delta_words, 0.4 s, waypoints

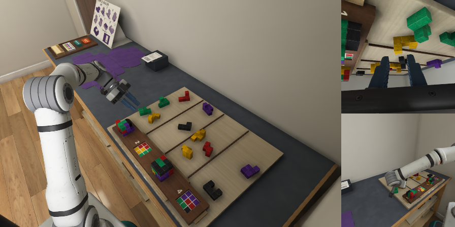R -203 622 721, 66 71 -25, 36 0 93, 28. Camera 725, -4 69 73, 100 6 0

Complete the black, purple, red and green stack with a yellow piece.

R right 50 down 54 near 20 tipaway 0
